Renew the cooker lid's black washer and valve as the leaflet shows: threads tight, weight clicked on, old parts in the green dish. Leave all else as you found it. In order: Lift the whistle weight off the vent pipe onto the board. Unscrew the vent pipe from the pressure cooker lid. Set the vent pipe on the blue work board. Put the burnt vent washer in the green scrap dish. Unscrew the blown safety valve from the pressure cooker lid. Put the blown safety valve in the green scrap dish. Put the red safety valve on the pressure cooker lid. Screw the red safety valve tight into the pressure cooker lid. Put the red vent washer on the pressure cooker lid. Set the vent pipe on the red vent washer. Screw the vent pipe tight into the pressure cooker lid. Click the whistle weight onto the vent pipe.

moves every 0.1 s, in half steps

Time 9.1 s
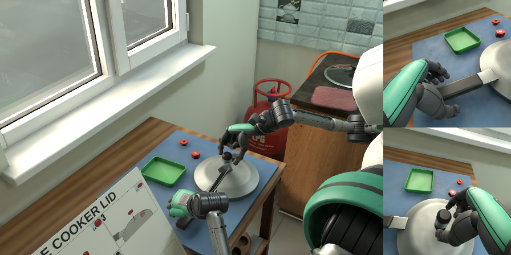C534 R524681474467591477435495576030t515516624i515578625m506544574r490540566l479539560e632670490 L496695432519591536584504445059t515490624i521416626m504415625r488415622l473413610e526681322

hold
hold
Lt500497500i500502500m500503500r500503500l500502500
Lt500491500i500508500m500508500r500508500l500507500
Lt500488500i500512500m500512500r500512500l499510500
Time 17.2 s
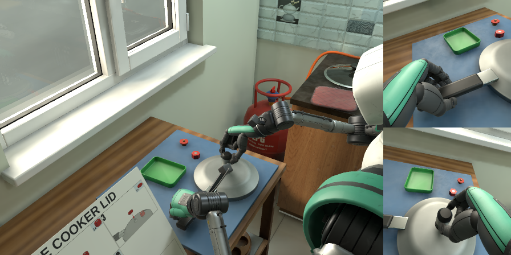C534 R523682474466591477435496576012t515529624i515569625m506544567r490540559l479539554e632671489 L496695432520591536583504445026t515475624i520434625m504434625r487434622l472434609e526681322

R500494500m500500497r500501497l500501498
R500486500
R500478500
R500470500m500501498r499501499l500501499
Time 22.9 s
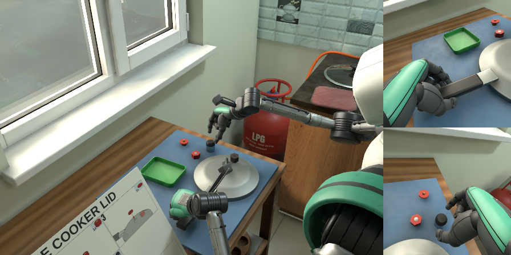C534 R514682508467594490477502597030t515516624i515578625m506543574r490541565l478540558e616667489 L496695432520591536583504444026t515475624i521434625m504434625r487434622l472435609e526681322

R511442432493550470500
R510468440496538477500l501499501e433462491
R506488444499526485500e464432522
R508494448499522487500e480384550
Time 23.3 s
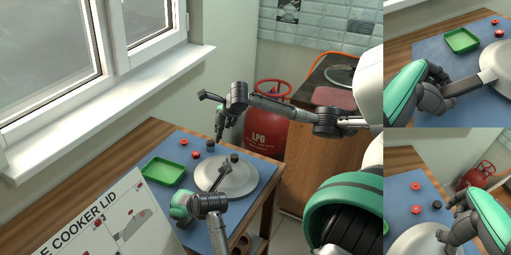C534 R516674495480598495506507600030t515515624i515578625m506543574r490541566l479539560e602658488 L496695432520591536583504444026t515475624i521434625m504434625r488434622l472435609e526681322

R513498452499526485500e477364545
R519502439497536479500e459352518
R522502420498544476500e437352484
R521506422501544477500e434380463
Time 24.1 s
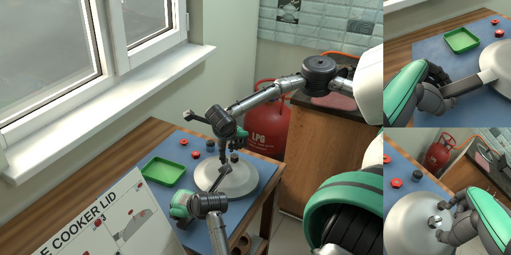C534 R523677473499600500548500588030t515515624i515578625m506543574r490541566l479539560e586620486 L496695432520591536583504444026t515475624i521434625m504434625r488434622l472435609e526681322

R500500500499500498500
hold
hold
R497512499500506500500t500505500i500495500e492496493
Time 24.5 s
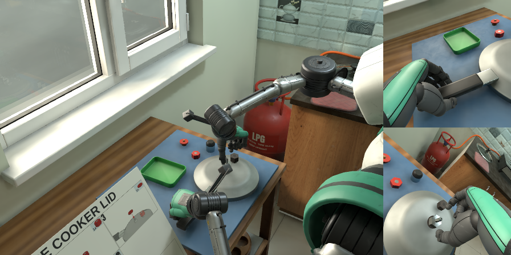C534 R523677473500600500548500588030t515515624i515578625m506543574r490541566l479539560e586620486 L496695432520591536583504445026t515475624i521434625m504434625r488434622l472435609e526681322

R496526500500514500500e486492487
R496534500500514500500e485492485
R496532500500508500500t500503500i500497500e489494488
R500528500500504500500t501512498i501488498m500500498r500500498l500501498e493498492
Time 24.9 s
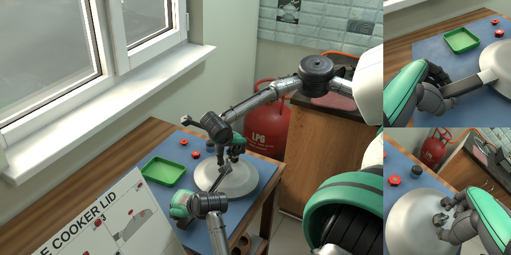C534 R521683473500600500555500583023t515520624i515573625m506543574r490541566l479539560e583618483 L496695432520591536583504444026t515475624i521434625m504434625r488434622l472435609e526681322

R501520502t500501500i500499500m500500501r500499500l500501500
R500510500t501510498i501490498m500500499r500500499l500500499
Rt499494501i499506501m500500501r500500501l500500501
Ri499505501
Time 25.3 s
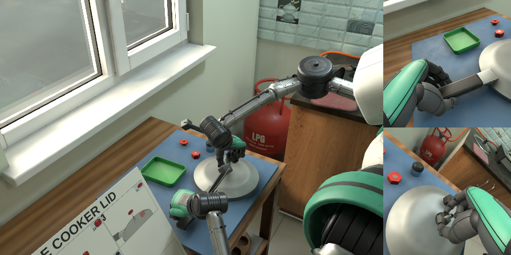C534 R522686473500600500556500583013t516528623i516568624m506543573r490540565l479539559e583619482 L496695432520591536583504445026t515475624i521434625m504434625r488434622l472435609e526681322

R500500500t499497501i499504501l500500501
Rt500504500i500501500
Rt500507501
Rt501507499i501491499l500500499
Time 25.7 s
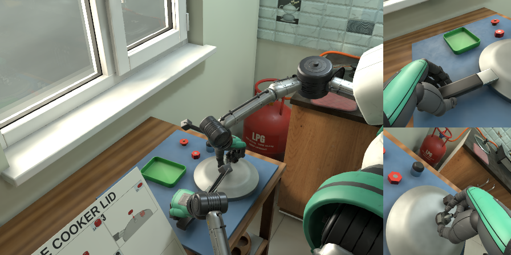C534 R522686473500600500556500583016t515526624i515572625m506543574r490540566l479539560e583619482 L496695432520591536583504445026t515475624i521434625m504434625r488434622l472435609e526681322

Rt500500501i500498500l501500500 Lt500468489i500516495m500508497l501503500
Rt500504500i500494500
Rt500505499i500496499
Rt502518494i502483495m500500498r500500498l500500498
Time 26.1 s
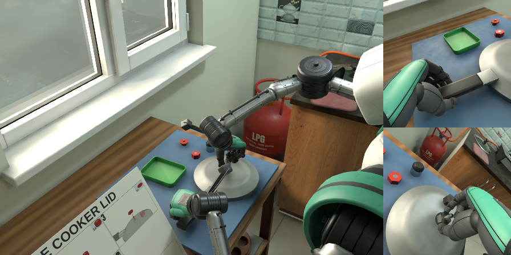C534 R522686473500600500556500583010t515530624i515567625m507543574r490540566l479539560e583619482 L496695432520591536583504445026t515475624i521434625m504434625r488434622l472435610e526681322

Rt503528489i504473490m500500497r500500497
Rt503529488i504472489m500500497l500500497
Ri504472489m500500497r500500497
Rm500500497r500500497l501500498
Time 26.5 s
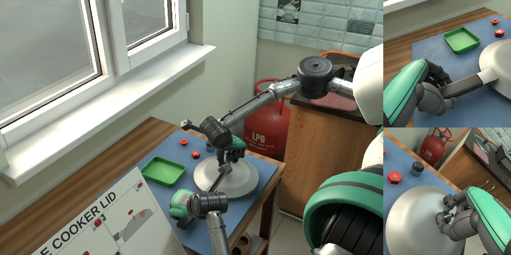C534 R522686473500600500556500583007t514532624i523565625m507544570r490540562l479539556e583619482 L496695432520591536583504445026t515475624i521434625m504434625r488434622l472435610e526681322

Rm500500497l501501498
Rt508528488i492474488m500500497r500500497l501501498
Rt513527489m500500497l500500498
Rt517526489i491475488m500500497r500501497l500500498
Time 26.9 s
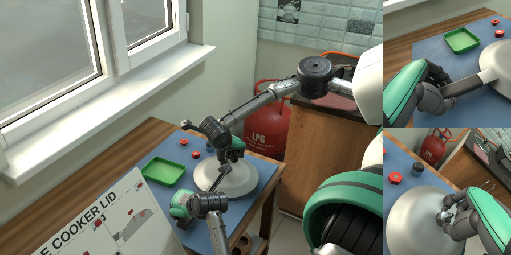C534 R521687474500600500556500583006t508533623i522564625m507544566r491540559l479540554e582619482 L496695432520591536583504445026t515475624i521434625m504434625r488434621l472435610e526681322

hold
R502498499500492500500t515529487i500473488m500501498l500501498
R501500497500482500500t508530487i504474489m500501498r499501498
R499500498500474500500t503529488
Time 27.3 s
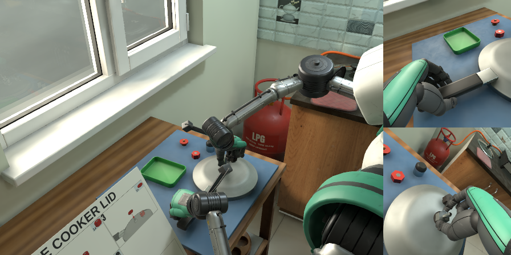C534 R522686473500600500549500587008t522532624i519566625m507545563r490541557l479541552e583618483 L496695432520591536583504445026t515475624i521434625m504434625r488434621l472435610e526681322

R500500500500470500500t500528488i501472488m500501499r499501499l500501499
R500498500500468500500
R498498501500468500500
R498500501498470501500i498470486r500501499
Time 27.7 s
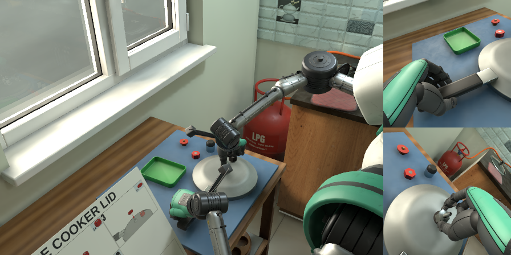C534 R522686473500600500528500596008t518532624i524566626m507545563r490542556l478542551e586617486 L496695432520591536583504445026t516475624i521434625m504434625r488435621l472436610e526681322

R500500500498470501500e516484512
R502500499500468500500t506527489
R502498499500468500500i504473489
R501498497500452500500
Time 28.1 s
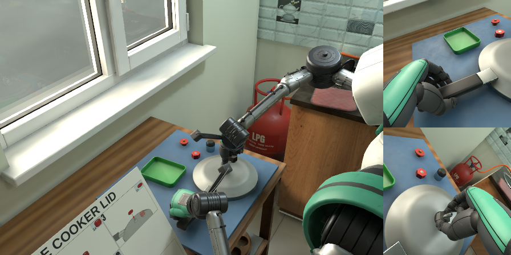C534 R522686474500600500504500600008t523532624i515566625m507545563r490543556l478542551e590614488 L496695432520591536583504445026t515475624i521434625m504434625r488435621l472435610e526681322

R499500498500422500500t500527489i505473489
R499500498498400501500e570478541
R501500497498390501500t497526489i503471488
R501500497498388501500e588492541
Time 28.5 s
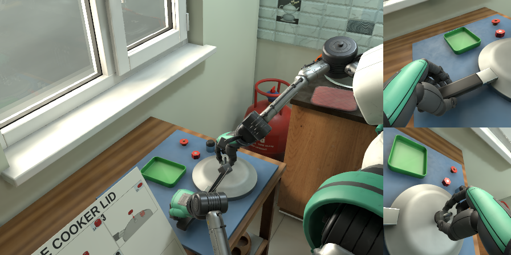C534 R522686474500600501438500578008t516533623i524567626m507545563r490543556l478542551e603610496 L496695432519591536583504445026t515475624i521434625m504434625r488435621l472436610e526681322

R500500496497388499500
R499500494497394499500t509525489i493470486e576500527
R500500496498404501500t516526489i492472486e552488512
R501500497498412501500t519526489
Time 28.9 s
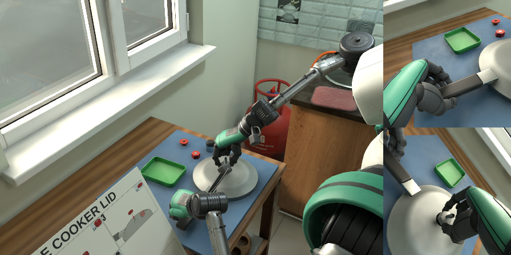C534 R521686473500600501401500516009t511531623i517565625m507545563r490543556l478542551e617609502 L496695432520591536583504445026t515475624i521434625m504434625r487434621l472435610e526681322

R503500501497422499500i500473488
R502500499498430501500i504475490
R498500496498432501500t504530487e508540510
R495498496498428501500t499528488e502576512
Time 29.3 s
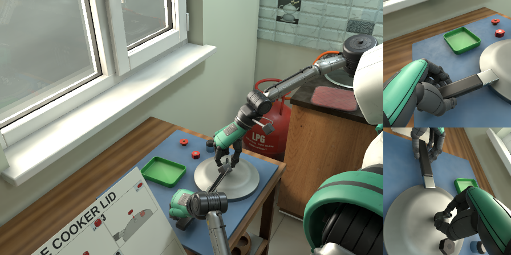C534 R522686474500600501406501466008t525531624i515564624m507545563r490543556l478542551e621612503 L496695432520591536583504445026t514475624i521434625m504434625r487434622l472435610e526681322

R497498495498420501500e493598508
R498498496498414501500t496528489i505475490e474588498
R498498496497404499500
R500498496497394499500
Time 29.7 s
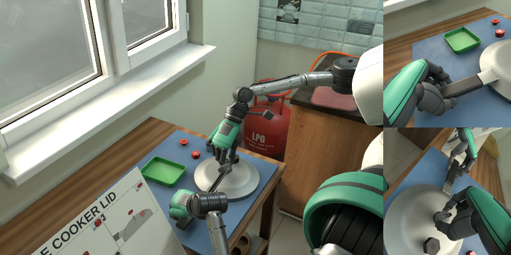C534 R521686474500600501445501416009t522531624i521565625m507545563r490543556l478542551e616628503 L496695431520591536583504445026t514475624i521434625m504434625r487434622l472435610e526681322

R500498496497388499500t497528488i501472488 Lt502468488i500515495m500507497l502504499
R501498497499388498500e397508454
R499498498498388496500
R499498498500386496500i505473489e395486430
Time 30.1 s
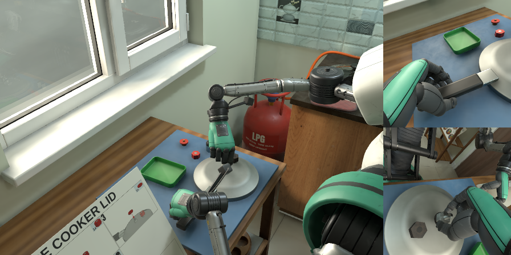C534 R521686474499600500522500402009t521531624i515565625m507545563r490543556l478542551e597631494 L496695432520591536583504445026t515475624i522434625m504434625r488434622l473435609e526681322

R501498497501386497500 Li499515495l500502499
R501498497501388497500
R502498499501388497500e434486434
R503498501503388496500i499471487e450474446
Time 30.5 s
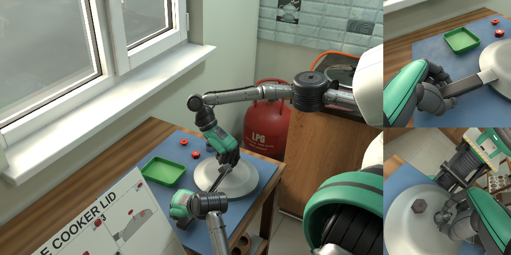C534 R521686473498600499586501448009t517531624i522566625m507545563r490543556l478542551e580629480 L496695432520591536583504445026t515475624i522434625m504434625r488434622l472435609e526681322

R503498501503388496500e466464459
R502498499503396496500t503521493i500476491
R501496497501432497500t499507498i504490498
Rt497500500i506500501
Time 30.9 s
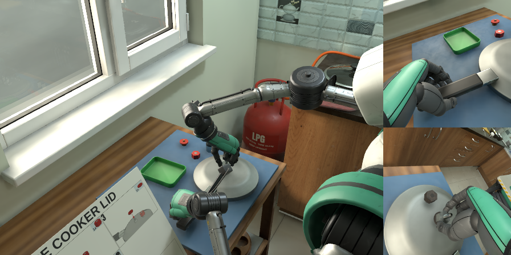C534 R521686473499600499600501505010t519530624i519566626m507545563r490543556l478542551e576623475 L496695432520591536583504445026t515475624i522434625m504434625r488434622l472435609e526681322

R501498502502496499500t497499500i502501500
Rt498499500i502502500
R501500502502500499500t499498500i501502500
Rt499494500i501505500m500499502r500499501l500499501
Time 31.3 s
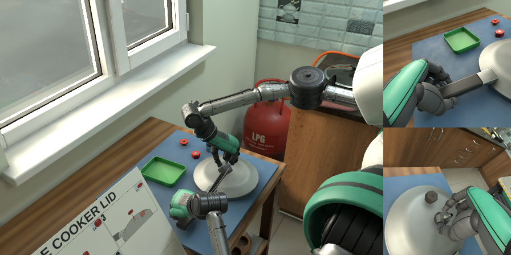C534 R521686473500600500600500506014t517528624i521569626m507545563r490543556l478542551e576623475 L496695432520591536583504445026t515475624i522434625m504434625r488434622l472435609e526681322

Rt499492500i498506500m500499505r500499502
Rt499494500i496504500m500500506r500500505l501498505
Rt499497500i496501500m500500506r500499504l500499503
Ri496499500m500500506r500499507l500500504
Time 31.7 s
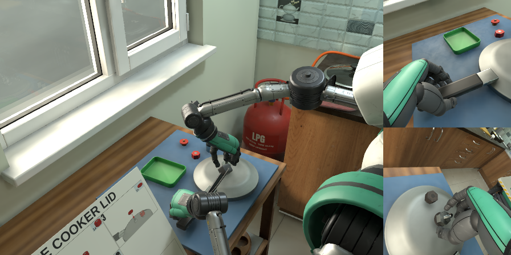C534 R522686473500600500600500506023t516521624i517574626m507544570r490541560l478540555e576623475 L496695432520591536583504445026t515475624i522434625m504434625r488434622l472435609e526681322

Rm500499505l500499504
Rr500499505l501499504
Rr500500502
Rr500500501
R500498500500506500500l500500501
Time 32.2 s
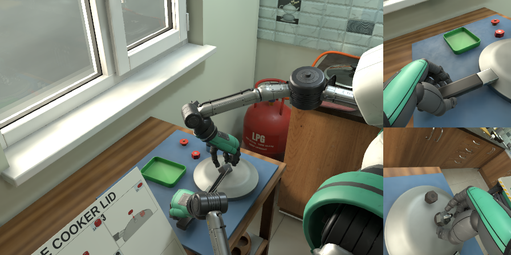C534 R522686473500600500600500506022t515521624i515573626m507544574r490540566l479539559e576623475 L496695432520591536583504445026t515475624i522434625m504434625r488434622l472435609e526681322

R500498500500544500500
R502500499500586500500e507514508
R503500501500608500500
R501500502501612502500
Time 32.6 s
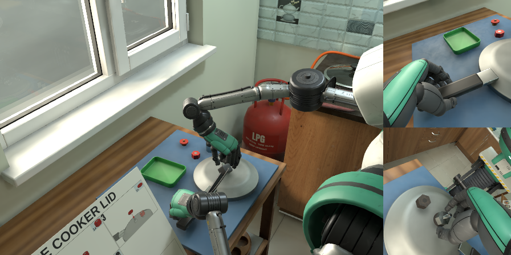C534 R522686473500600501590500457022t515521624i515573626m507544574r490540566l478539560e578626477 L496695432520591536583504445026t515475624i522434625m504434625r488434622l472435609e526681322

R500500500499612503500e554508562
R500500500498612501500
R503498501498612501500e586500574
R503498501498612501500
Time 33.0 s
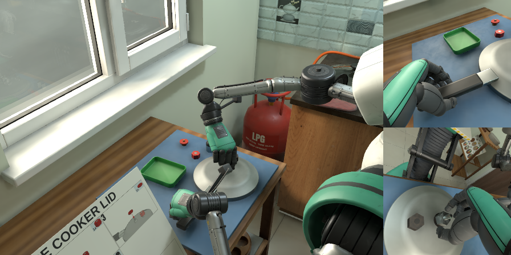C534 R521686473500600501532501405022t515521624i515573626m507544574r490540566l478539560e591627490 L496695432520591536583504445026t515475624i522434625m504434625r488434622l472435609e526681322

R502496499499612503500e604488564
R502498499499612503500
R502498499499612503500e598474542
R502500499499610503500
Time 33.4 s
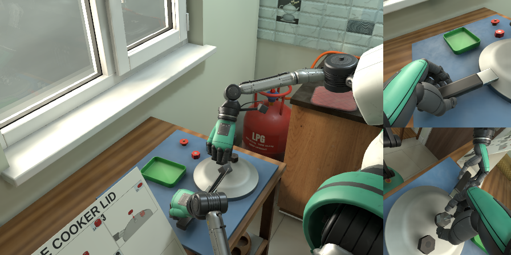C534 R522686474501600501453501411022t515521624i515573626m507544574r490540566l478539560e610624501 L496695432520591536583504445026t515475624i522434625m504434625r488434622l472435609e526681322

R503498496499598503500e566450516
R503498496499586503500e540432503
R502498499501578502500
R502500499501572502500
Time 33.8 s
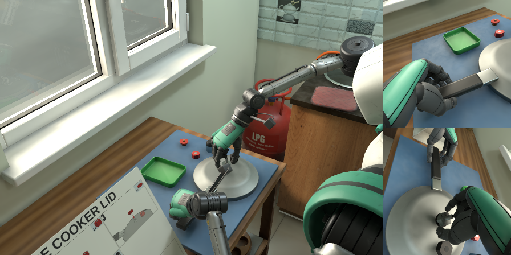C534 R522686474500600500412501452022t515521624i515573626m507544574r490540566l478539560e619611503 L496695432520591536583504445026t515475624i522434625m504434625r488434622l472435609e526681322

R504502498500566500500e496454489
R502500499500564500500e500494500
R501500497500572500500m499500501e499530507 Le498502501
R500498500501586502500e488544507
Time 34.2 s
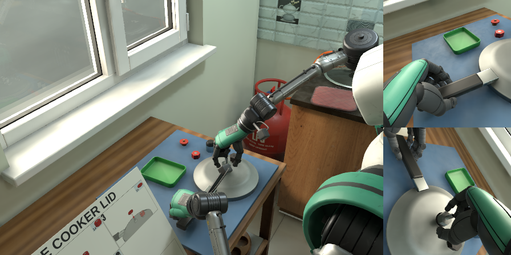C534 R522686473501600500400501505022t515521624i515573626m506544574r490540566l478539560e619608502 L496695432520591536583504445026t515475624i522434625m504434625r488434622l472435609e526681322

R500498500501596502500
R498498501503606501500e436508483
R497500499502610499500
R498498501502614499500e405502461
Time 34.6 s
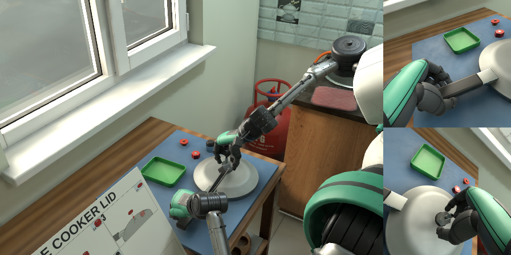C534 R522686474499600499429500570022t515521624i515573626m506544574r490540566l478539560e609612499 L496695432520591536583504445026t515475624i522434625m504434625r488434622l472435609e526681322

R501500502502614499500
R501498502504612498500e410506449 Lt502468488i499517495m501507498l500502500
R502500499501612497500t500504500i500494499
R501498497501614497500t500510500e426526447
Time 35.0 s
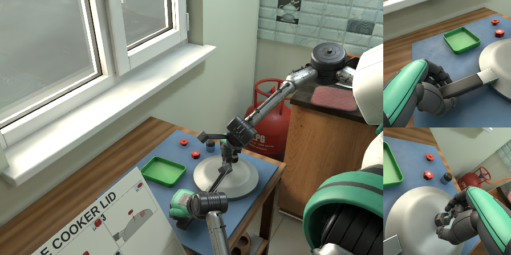C534 R521686474498600500501500600021t515522624i515572626m506544574r490540566l478539560e592614490 L496695432520591536583504445026t515475624i522434626m504434625r488434622l472434609e526681322

R501500497501598497500t500511500i500494500
R501500497501554497500t500504500i500496500
R502500499499502498500t500498500i500496500
R503500501499444498500t500502499i500497499
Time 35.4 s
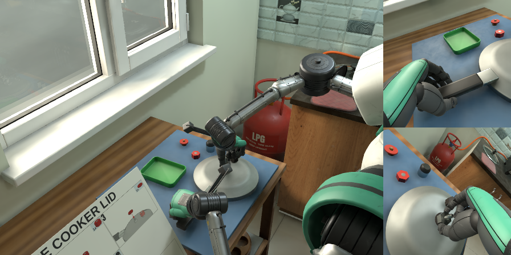C534 R521686474499600500541500591012t515528625i515567626m506544574r490540566l478539560e585617485 L496695432520591536583504445026t516475624i522434626m504434625r488434622l472434609e526681322

R503500501499406498500t501511497i501490497m500500498r500500498l501500498e550466537
R502500499499390498500t501519495i502483495m501500497r500500497
R502498499500388500500t501521494i502481494l501500497
R502498499500388500500i503482494m500500497r500500497l501500497e585480547
